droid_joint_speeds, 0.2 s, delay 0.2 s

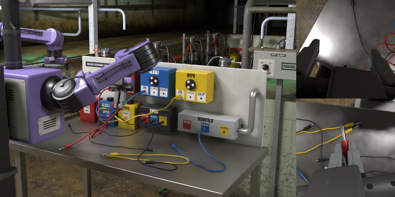R joints 131 46 54 108 -4 -128 -101, 383 -230 199, -45 -14 -88, -30 95 0, 13. L joints 145 42 55 113 -32 -98 112, 454 171 257, 15 7 -99, 42 -91 0, 94. Torso joints 669. Base. Camera -1005 -1207 610, 84 50 -22, 52 -86 0

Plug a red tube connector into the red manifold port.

[0.36, 0.17, -0.33, -0.37, 0.39, 0.01, 0.80, 1.00, 0.00, 0.00, 0.00, 0.00, 0.00, 0.00, 0.00, 0.00, 0.000, 0.000, 0.000, 0.00]
